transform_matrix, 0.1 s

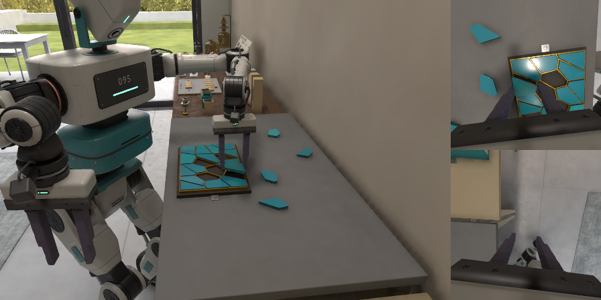R 390 -421 141, 0 0 -100, -86 -50 0, 55. L 429 149 57, 0 0 -100, -81 -59 0, 62. Base. Camera 838 -666 568, -42 79 -45, 88 47 0
right matrix: 0.504 -0.864 0.000 0.390 -0.864 -0.504 -0.001 -0.421 0.001 0.000 -1.000 0.141; gripper: 0.055
left matrix: 0.590 -0.808 -0.003 0.429 -0.808 -0.590 0.003 0.149 -0.004 0.001 -1.000 0.057; gripper: 0.062
base: 0.000 0.000 0.000

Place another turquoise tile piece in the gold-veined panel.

right matrix: 0.504 -0.864 0.000 0.390 -0.864 -0.504 0.000 -0.421 0.000 0.000 -1.000 0.142
left matrix: 0.577 -0.817 0.003 0.430 -0.817 -0.577 -0.001 0.145 0.003 -0.002 -1.000 0.050; gripper: 0.052
